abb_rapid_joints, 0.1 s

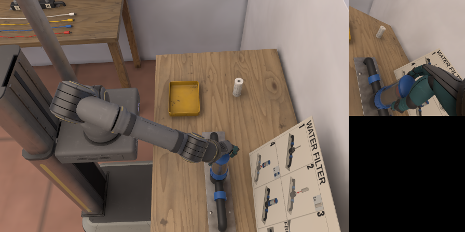R joints 86 34 62 107 3 36 -62, 464 -166 176, -1 0 -100, 90 44 -1, 61, tips 13 2 105, 18 76 105, 3 76 105. Torso joints 563. Base. Camera 364 -583 1053, -4 55 -83, 100 -2 -6
MoveAbsJ [86.4,33.5,62.3,107.3,3.2,35.5,-62.5], vmax, fine, tool0;
g_MoveTo 60.7;
Set_thumb [12.8,2.4,104.9];
Set_index [17.8,75.7,105.4];
Set_middle [3.3,75.6,105.3];
Set_torso [562.9];
Set_base [0.0,0.0,0.0];

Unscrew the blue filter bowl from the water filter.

MoveAbsJ [75.9,16.6,50.3,118.4,8.1,17.4,-33.0], vmax, fine, tool0;
Set_thumb [12.6,2.5,104.9];
Set_index [17.8,75.6,105.4];
Set_middle [3.3,75.2,105.3];
